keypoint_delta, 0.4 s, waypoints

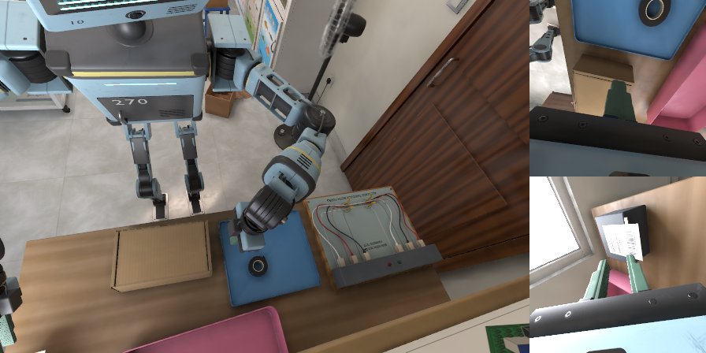R -403 705 -32, 19 67 -72, -16 75 65, 28. L 49 673 203, -24 97 -6, 21 -1 -98, 0. Base. Camera 860, 16 84 51, 98 -19 0

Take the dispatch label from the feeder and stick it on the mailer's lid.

R503551491500500499500500499 L500500500501500495499500504
